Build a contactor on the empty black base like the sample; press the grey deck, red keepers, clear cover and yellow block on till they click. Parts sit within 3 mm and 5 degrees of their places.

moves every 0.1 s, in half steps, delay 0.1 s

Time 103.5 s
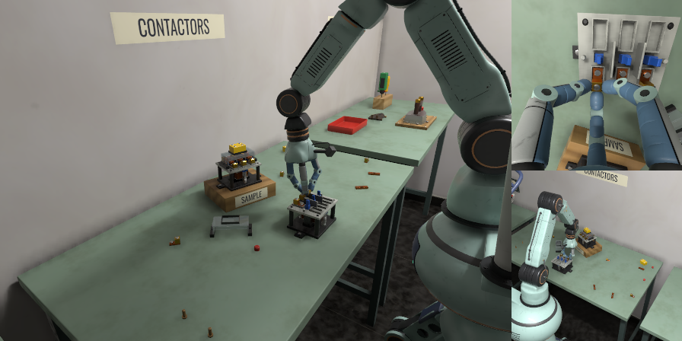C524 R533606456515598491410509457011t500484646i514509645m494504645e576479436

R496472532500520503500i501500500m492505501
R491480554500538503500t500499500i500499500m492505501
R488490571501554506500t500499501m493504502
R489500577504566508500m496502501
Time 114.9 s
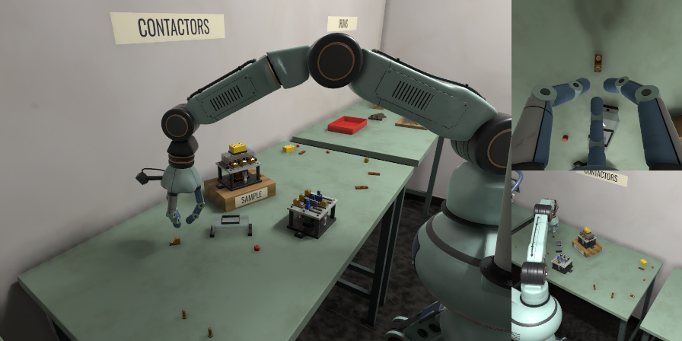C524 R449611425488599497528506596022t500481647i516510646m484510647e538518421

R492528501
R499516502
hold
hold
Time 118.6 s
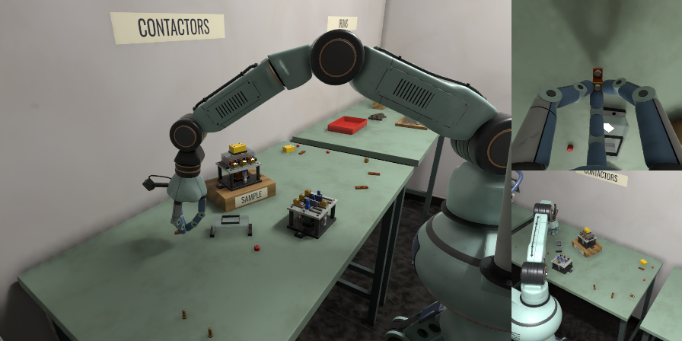C524 R454614425486599498537507593006t500487646i513508646m496502645e541512421

R614470509498528499500t500509495i490492494m508496495
R618470507498532499500
R621468507500536497500t500509496
R621470507500536497500
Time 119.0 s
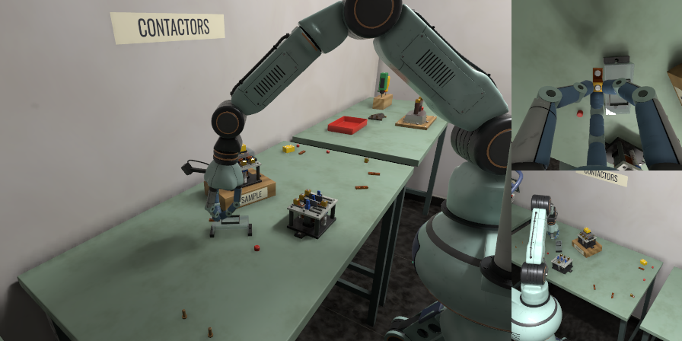C524 R478607427485599501556508583006t500488646i512508646m496502645e556491422

R620470508500536497500
R622470508500536497500
R621470507500536497500
R621470507498534499500
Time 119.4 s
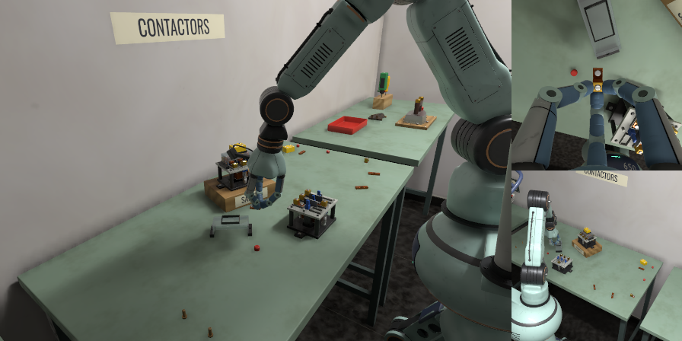C524 R505601428486599504576508565006t500488646i512508646m496502645e575477422

R617474509500530500500
R611484510501526498500m507496496
R595500507500522497500
R566520505500514497500
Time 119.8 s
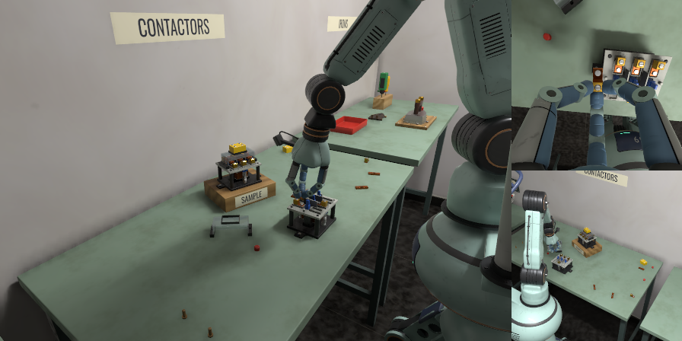C524 R530595430486599507588509546006t500488646i512508646m496502645e596468420

R536534502500508497500
R516538502
R504532501
R501516498i489491493m507497496
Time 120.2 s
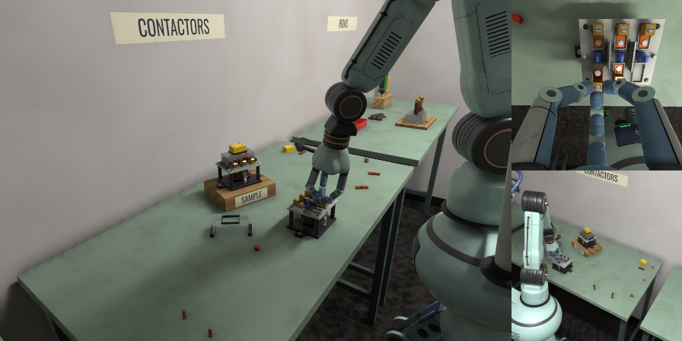C524 R540601431488599508592508539006t500488646i512508646m496502645e597467420

hold
R500500500
hold
hold
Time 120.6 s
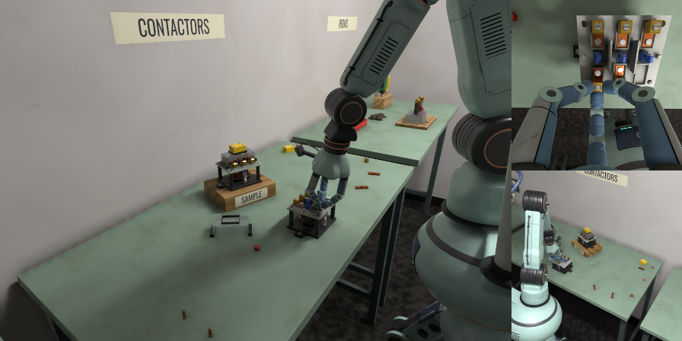C524 R541603430488599508592508539006t500488646i512508646m496503645e595468421

hold
R500506500
R501512498502498501500
R500512500
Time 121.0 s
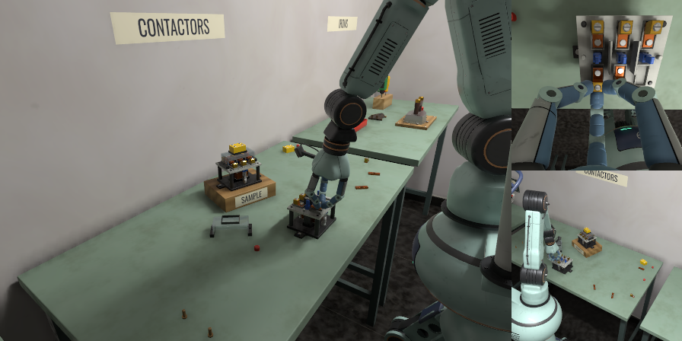C524 R541604430488599508592508540006t500488646i512508646m496503645e594468421

R498510499t500509495m506497497
R500508500
R500508500
hold
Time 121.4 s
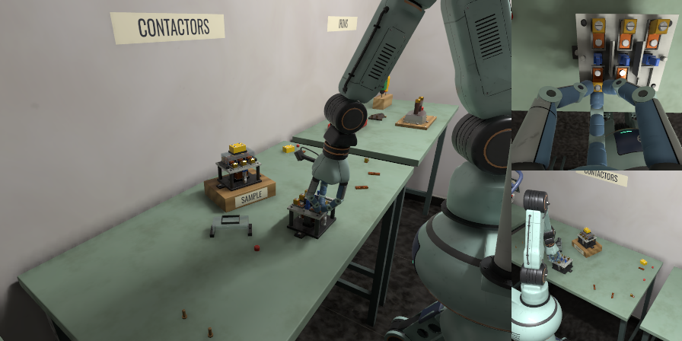C524 R541607430488599509591508540006t500488646i512508646m496503645e592469421

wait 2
Rt500507497i492493495m504498498
Rt500502499i497498498m501499499
Rt500499500i501501500m499501500
Rt500497500i502501500m498501500
Rm498501500
hold
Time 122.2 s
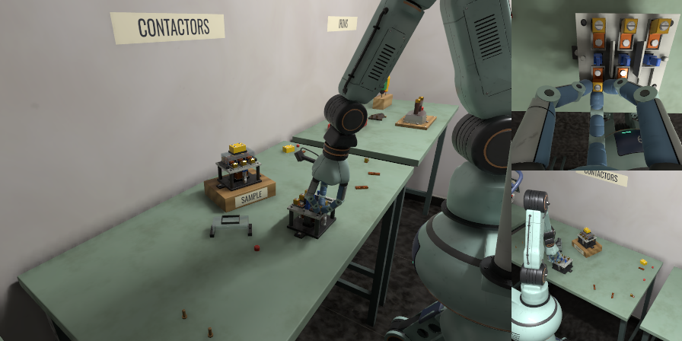C524 R540607430488599509591508540010t500485646i514509646m495503645e591469421

hold
Rt500501500
hold
Ri502501501
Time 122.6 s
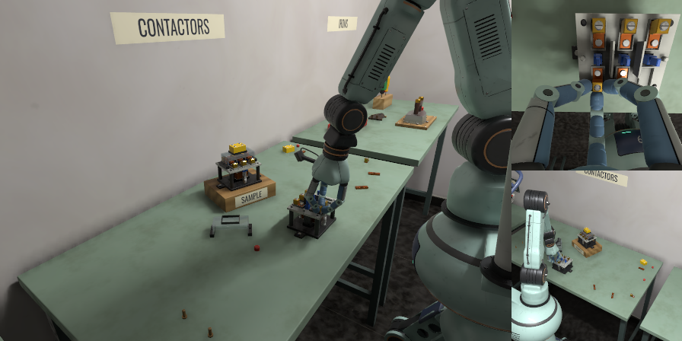C524 R540607430488599509591508540011t500485646i514509645m494504645e591469421

hold
R500498500
R502488501
R502474504t500498500i504502500m497502500
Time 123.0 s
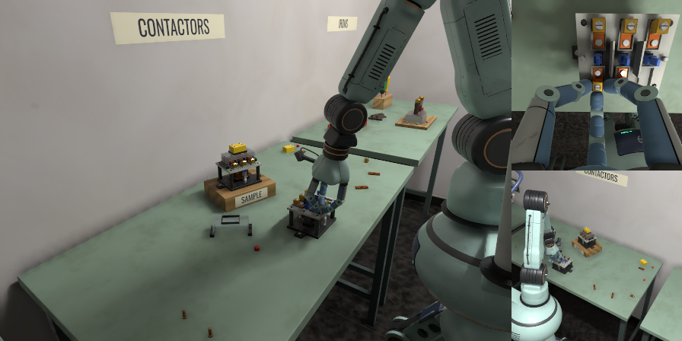C524 R541606430488599509591508540011t500485646i515510646m494504645e591469421

R506462509500502500500i501501500
R511458519500504500500t500497500i499499500m492505501
R521464541500508500500i499499500m493504501
R532474567500516500500m494503501
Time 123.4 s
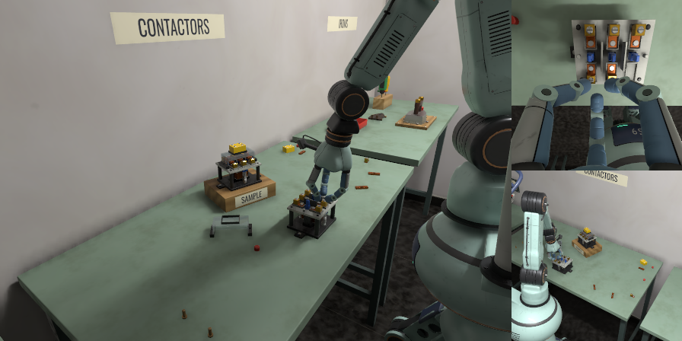C524 R542598434488599509592508538018t500482646i516510646m488507646e600467420

R540490589501524498500t500499500
R545502600501528498500
R550510606501532498500
R551512607501534498500
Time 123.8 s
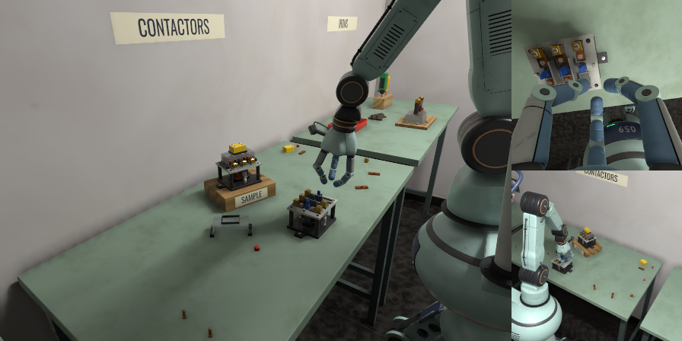C524 R551597453489599510597508521021t500481646i516510646m484509647e605466422

R554512607501536498500
R554512607501540498500
R555512605501540498500
R557512604501540498500
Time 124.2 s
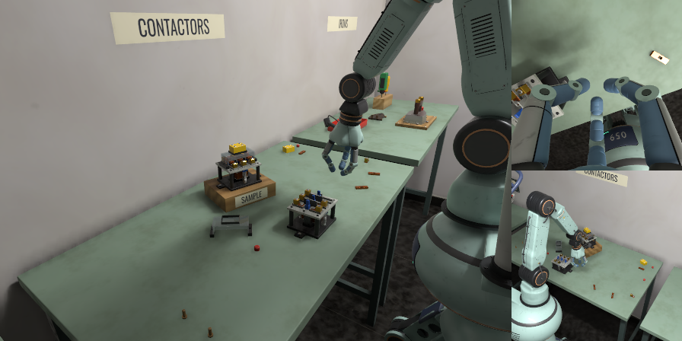C524 R563599475493599512599508493021t500481646i516510646m484509647e602467428

R558514605501542498500
R559514603502542497500
R561512602502542497500
R562512603503544500500
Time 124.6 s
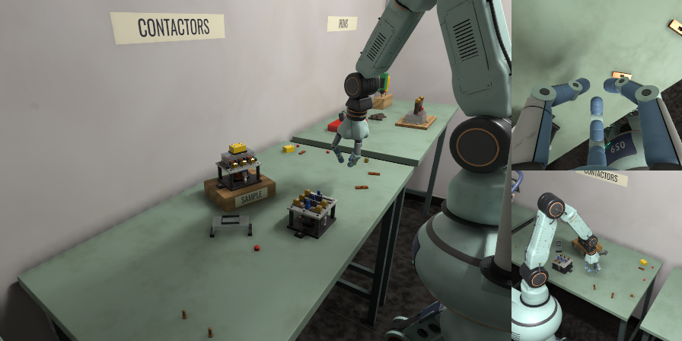C524 R575602498498599513593507463021t500481646i516510646m484509647e600470439

R562514600501542498500
R560514599501542498500
R562514600501542498500
R565514600501540498500
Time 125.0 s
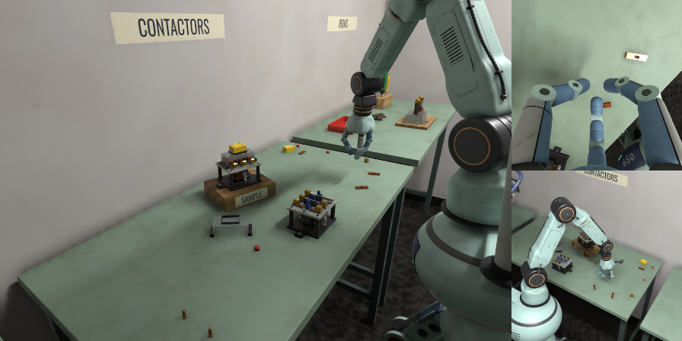C524 R589604519502599513577507436021t500481646i516510646m484509647e601476453

R565516600501538498500
R563516596501536498500
R557518587501530498500
R548520575501524498500
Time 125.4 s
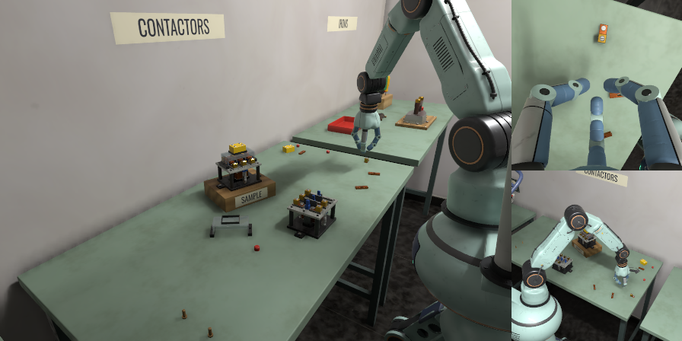C524 R602607540506599512557506418021t500481646i516510646m484509647e605485468

R533526553503516500500
R520532533503510500500
R509532517
R502528507
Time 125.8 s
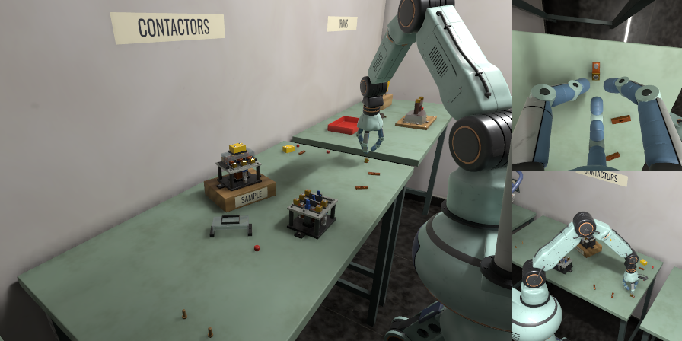C524 R609613550507599511547507412021t500481646i516510646m484509647e607493478

R499516502
R498504499
hold
hold
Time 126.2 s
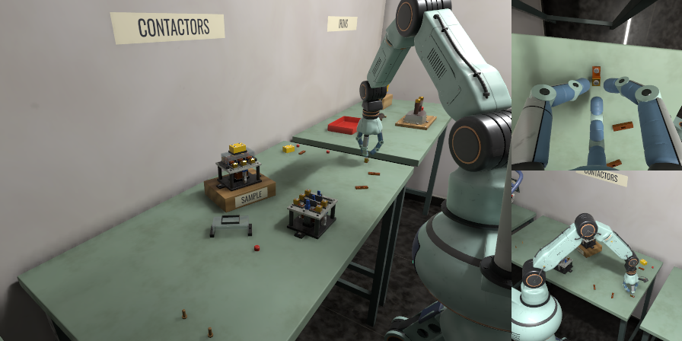C524 R609616551507599512547507412021t500481646i516510646m484509647e607495480

R498508499500502500500
R498516499500504500500
R498522499
R498524499
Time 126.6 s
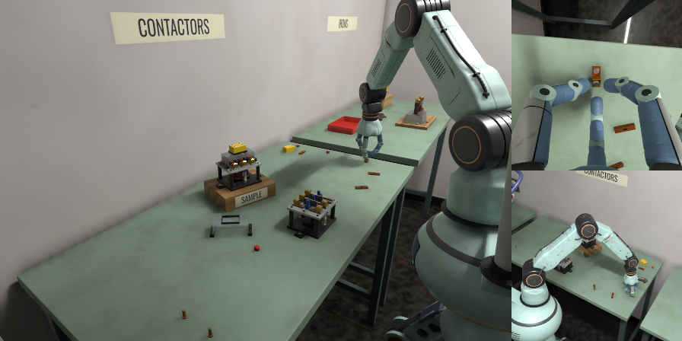C524 R609618551507599512546507411021t500481646i516510646m484509647e607496480

R500524500
R500520500
R500512500
hold
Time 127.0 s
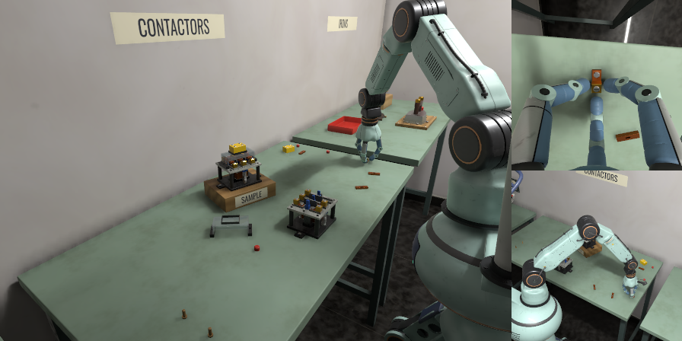C524 R609623551507599512546507411021t500481646i516510646m484509647e607498482

hold
Rt500504500i497498500m504498500
hold
Rt500504500i497498500m504497500
Rt500504500i497498500m504497500
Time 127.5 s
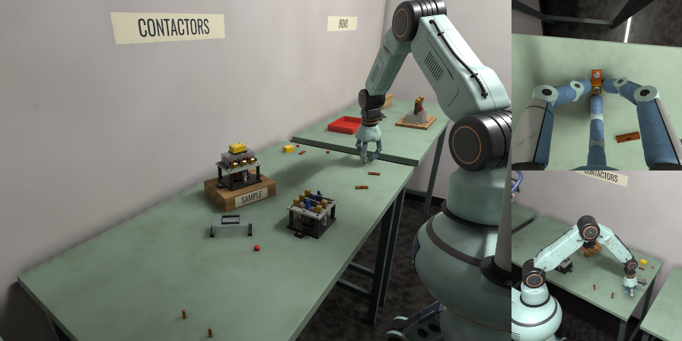C524 R609623551507599512546507411016t500484646i514509646m487508647e607499483

Rt500499500i501500500m504497500
Rm505498500
Rm505498500
Rm505497500
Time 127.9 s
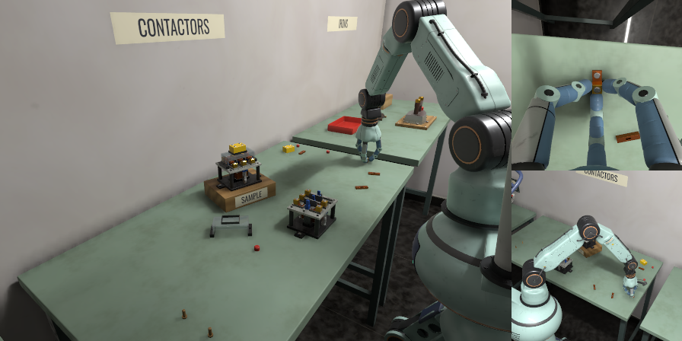C524 R609623551507599512546507411013t500484647i514509647m491505647e607499483

Rt500502499i497498499m503498498
Rt500506497i492495496m506496495
Rt500509496i489493494m509495493
Rt500507498i492495496m506497496
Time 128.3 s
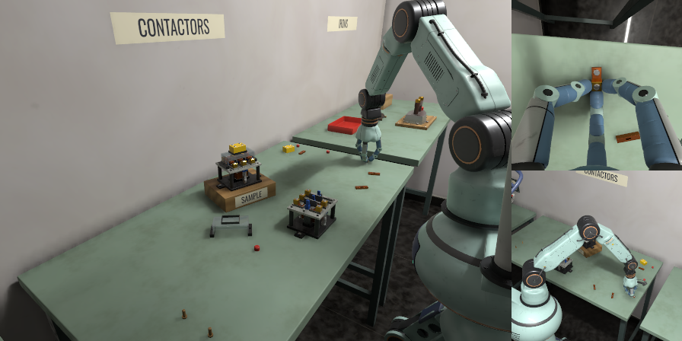C524 R609623551507599512546507411008t500485646i513508646m496502645e607499483

hold
hold
Rt500506497
Ri492494496
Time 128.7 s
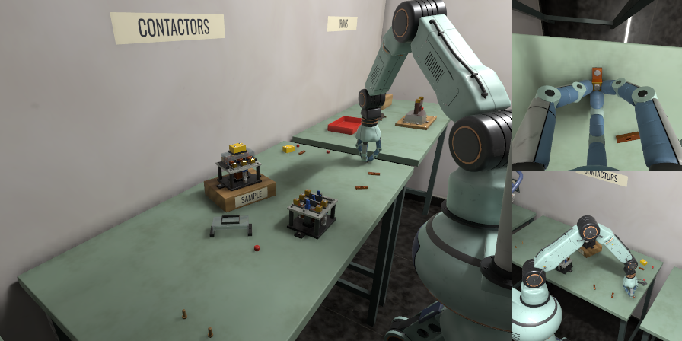C524 R609623551507599512546507411006t500486646i512508646m496502645e607499483

hold
R500498500t500506497m506496496
R500486500t500507497i491494495
R500472497
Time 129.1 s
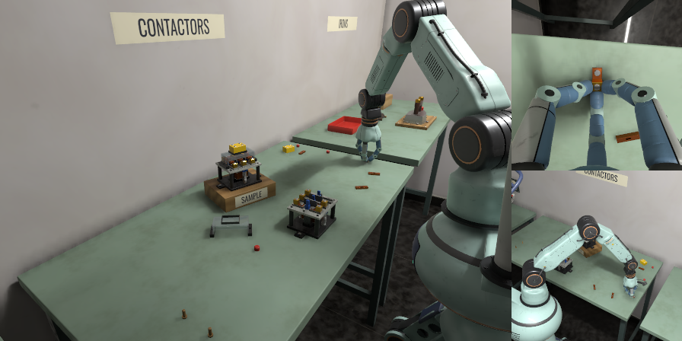C524 R609623551507599512546507411006t500486646i512508646m496502645e607498483

R494464485500496500500i491493495m507496496
R486464469500492500500
R470468447500482500500t500508496
R455472428500474500500i490493494
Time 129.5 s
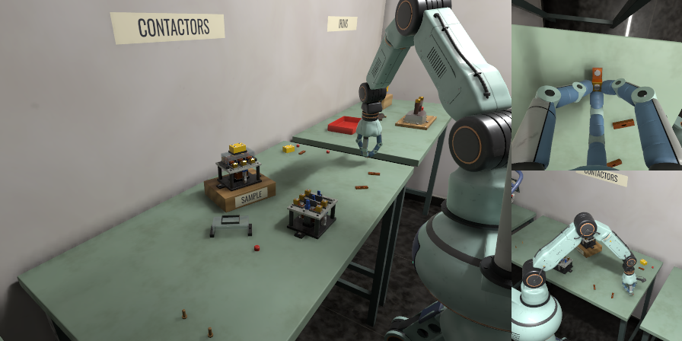C524 R607616547507599512548507413006t500486646i512508646m496502645e606493478

R443476411500466500500
R438478400499460502500i490492494m508496495
R436480396497456500500
R438482397497454500500
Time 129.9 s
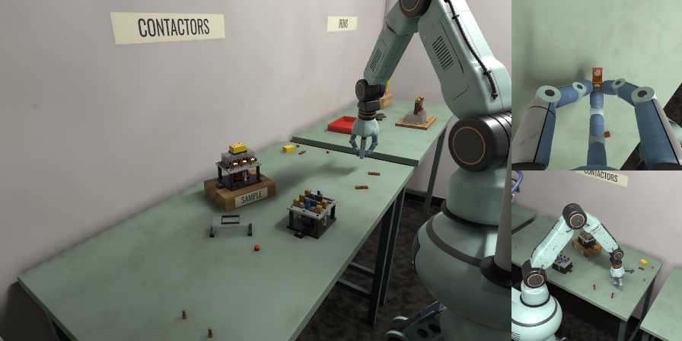C524 R596611529503599514568508427005t500487646i512508646m496502645e602482464

R436482396499452502500
R439480395499450502500
R440480394499450502500
R440482394499450502500
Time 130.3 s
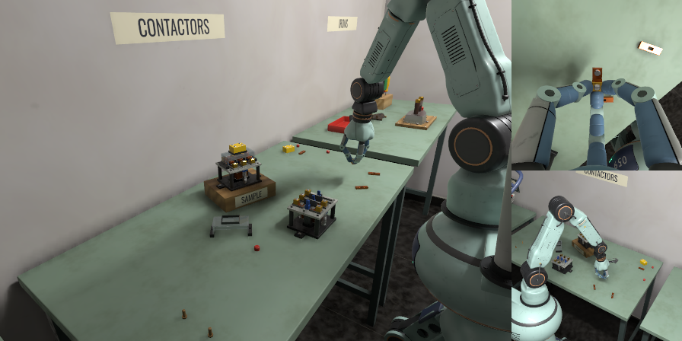C524 R582607506498599515589508456005t500487646i512508646m496502645e600474449

R440482394497452500500
R441482392497452500500
R444482392496454502500
R446482390498456503500
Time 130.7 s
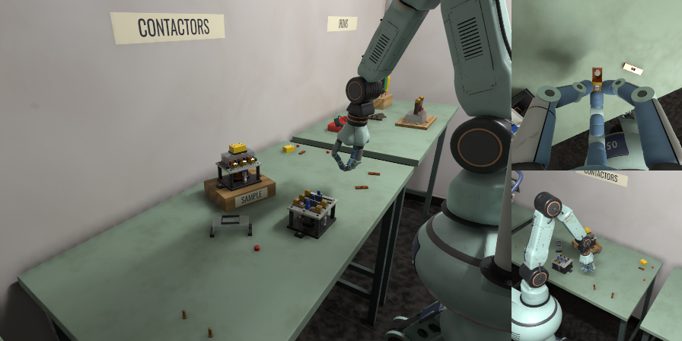C524 R569603483493599513599508490005t500487646i512508646m496502645e601469434

R447482391499458502500t500509496m507496496
R448482390497460500500
R454486399496466502500
R460492411496472502500
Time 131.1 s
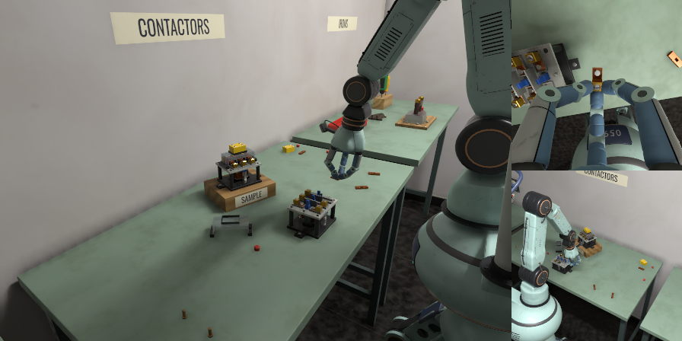C524 R558599459489599510597508522005t500487646i512508646m496502645e605466423

R468506433497480500500
R475520453497488500500
R485528476497494500500
R493526490
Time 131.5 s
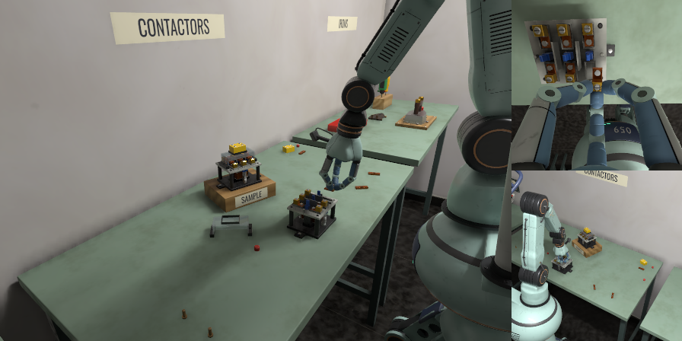C524 R551600444488599507592509537005t500487646i512508646m496502645e604466422

R497516498
hold
R500500500
hold
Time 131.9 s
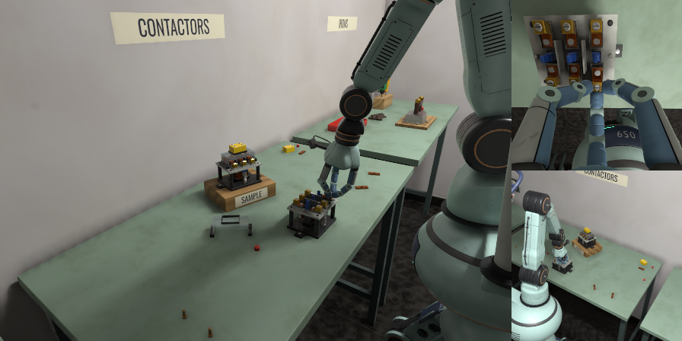C524 R550603443488599506592509538005t500487646i512508646m496502645e600467423

R500502500
R500506500502498501500
R498510499504496501500
R498512499503496500500
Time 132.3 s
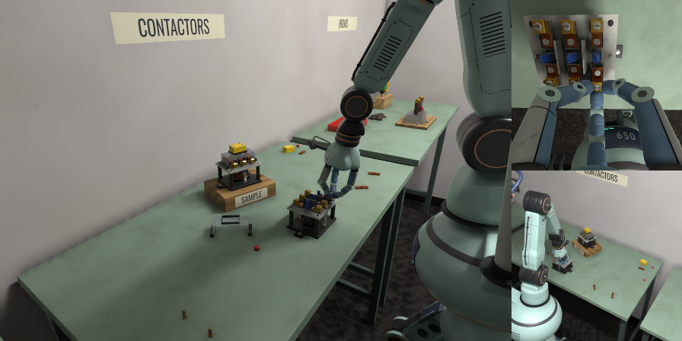C524 R550604443487599507592509539005t500487646i512508646m496502645e600467423

R500512500t500509495i490491493m506497496
R500510500
R500506500
R500504500
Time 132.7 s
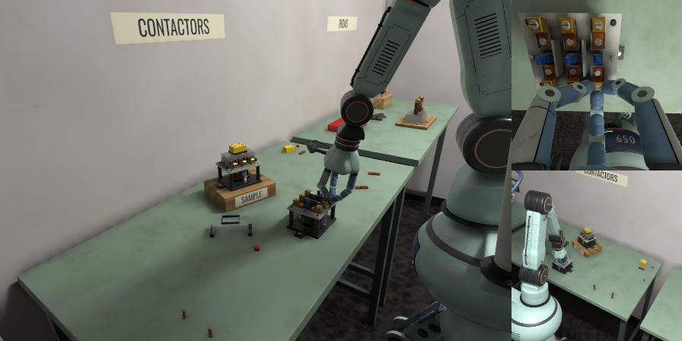C524 R550607443487599507591509540005t500487646i512508645m496502645e597468424

hold
hold
Rt500507497i492493496m504498498
Rt500502499i497498499m501499499
Rt500499500i501500500m499501500
Rt500497500i502501500m498501500
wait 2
R500500500t500501500
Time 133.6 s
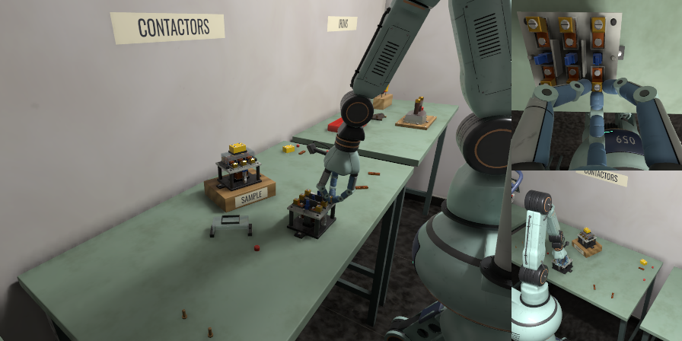C524 R550607443487599508591509540010t500484646i514509646m495503645e596468424

Rt500502500
hold
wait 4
Rt500501499
hold
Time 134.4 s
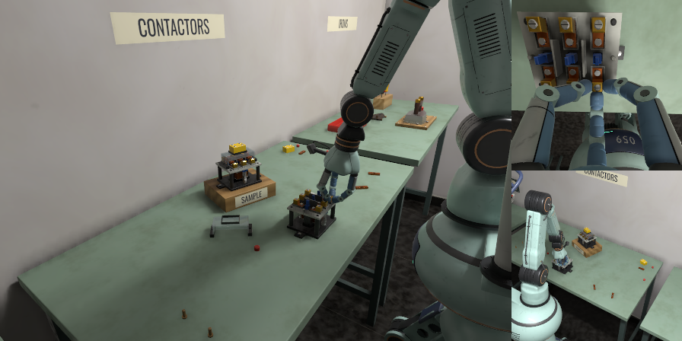C524 R550607443487599508591509540010t500485646i514509646m494504645e596468424

hold
hold
Rt500501500
Ri500500499
hold
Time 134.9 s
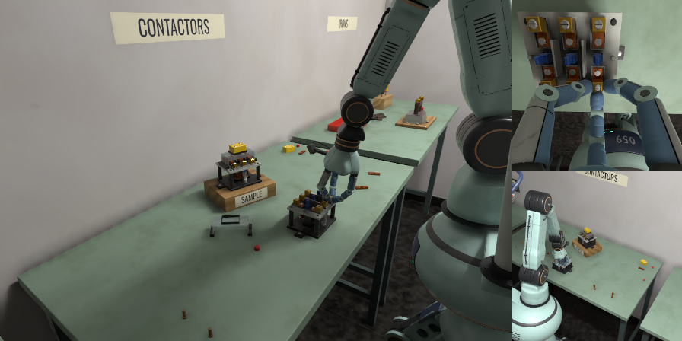C524 R550607443487599508591509540010t500485645i514509646m494504645e596468425

hold
R502486501
R502472504t500500499i501500500m499501500
R503464510t500499500
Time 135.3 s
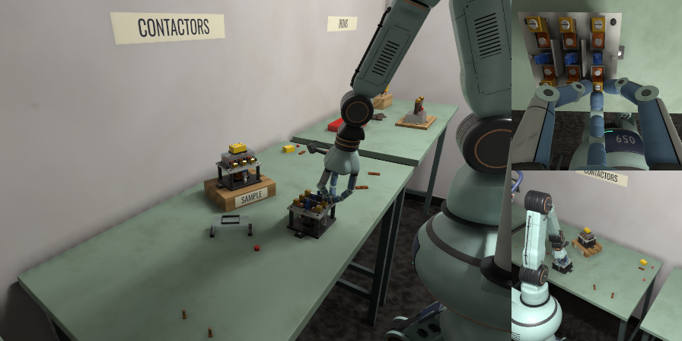C524 R550606443487599508591509540010t500486645i514510645m494504645e598468424

R500460523t500498501i500499501m492504501
R498464549t500497501m492504501
R498476574i500500501m493504501
R499492597t500498501
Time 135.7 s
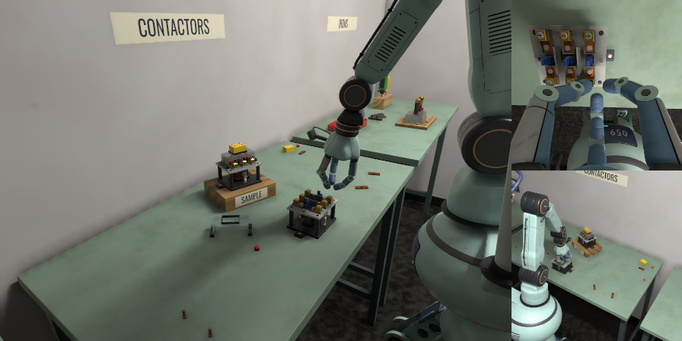C524 R551598449487599507591509540015t500484646i515509646m489507646e605466422

R498506612503502500500m498501501
R498512617
R498514617i501500500
R498516617
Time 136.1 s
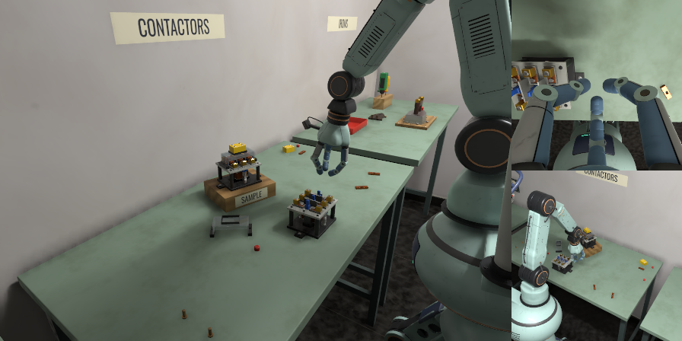C524 R550598472487599507591509540020t500482647i515509646m485509647e599468430

R500516618504500501500
R498516617
R500516616
R498516617
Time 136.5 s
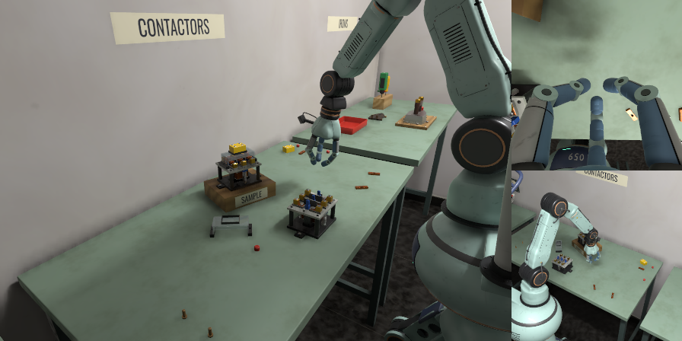C524 R550601497486599508591509540020t500482647i516509646m485509647e592475444

R498516617
R498516617503500502500
R498514614
R498514614
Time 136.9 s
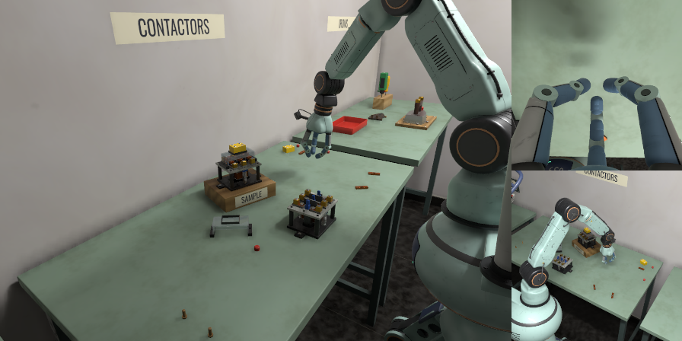C524 R549604523486599509591510540020t500482647i516509646m485509647e589484460

R498516617503500500500
R498516617504500501500
R498514614
R498514614
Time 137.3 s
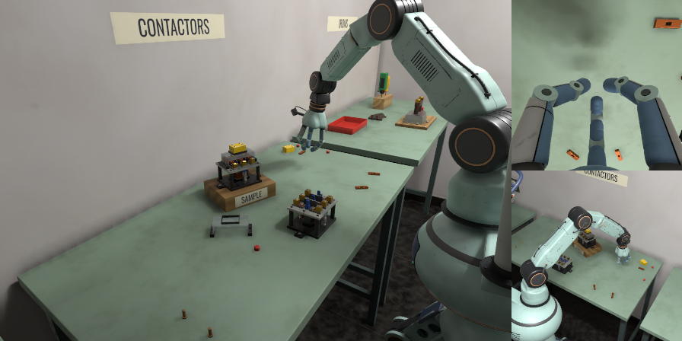C524 R549607548485598510591510540020t500482647i516509646m485509647e587498475

R498516614
R497518603
R497522586504502501500
R498528562
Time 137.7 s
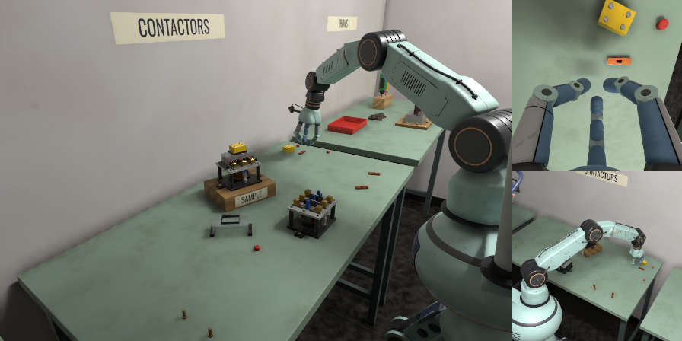C524 R549611572485598510591510540020t500482647i516509646m485509647e587520490

R498530539
R498530519502500501500
R500526507
R499514502
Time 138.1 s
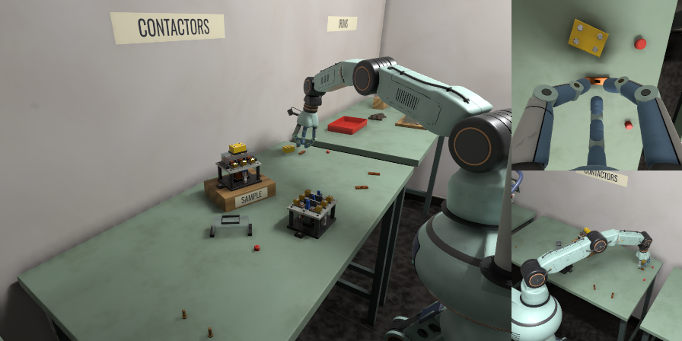C524 R549617582485598511591510540020t500482647i516509646m485509647e588536495

hold
hold
hold
R498510503500502500500
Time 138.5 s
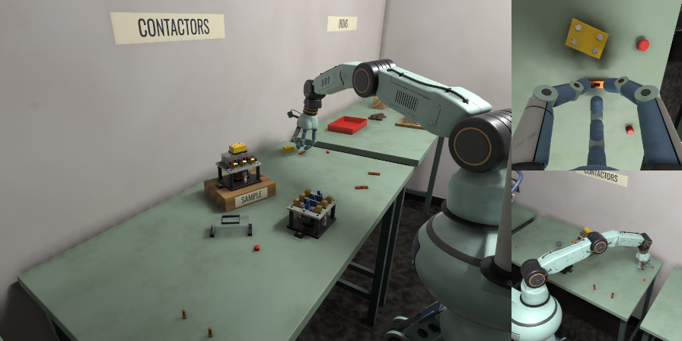C524 R549619582485598511591510540020t500482647i516509646m485509647e587537496

R496520505
R498522503500502500500
R498516503
R500514500
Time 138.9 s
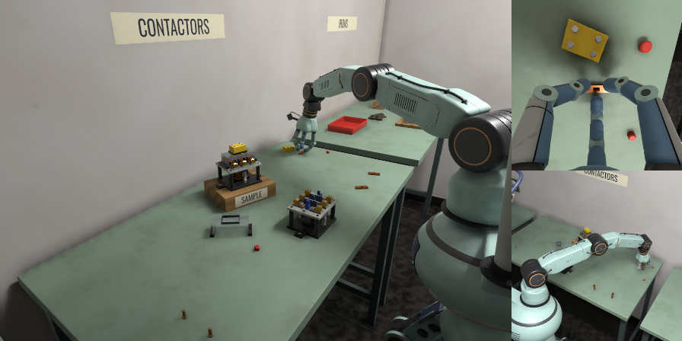C524 R548622583485598512592510538020t500482647i516509646m485509647e587540496

R500512500
hold
Rm499501500
hold
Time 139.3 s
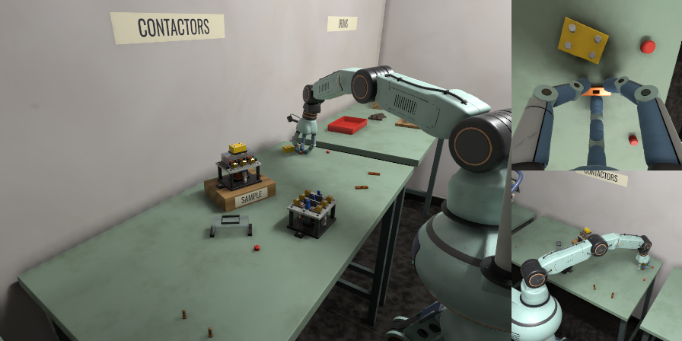C524 R548624583485598512592510538019t500482647i516509646m486508646e587541497

hold
R504504495m498502501
R507502490
R513502487m497502502
R515502484m496502502
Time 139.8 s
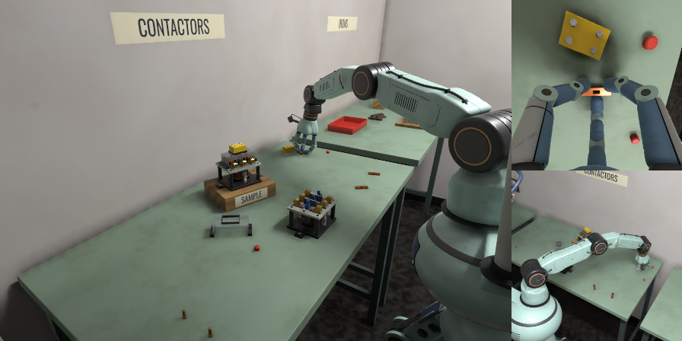C524 R549624582485598512592510538019t500482647i516509646m486508645e587538496

R515502484
R513502487m495502503
R505500494
R500500500m495502503
